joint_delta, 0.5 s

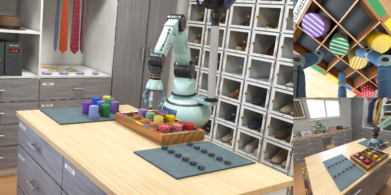R joints -32 27 100 -5 47 -67, 422 269 127, 1 0 -100, -21 98 0, 64, tips 0 -40 146, 35 20 146, -34 20 146. Torso joints 299. Base. Camera 1680 1922 601, -58 -79 -20, -81 57 10

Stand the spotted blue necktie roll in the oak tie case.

R640487512516499448501t500500500i500500500m500500500 B500500500
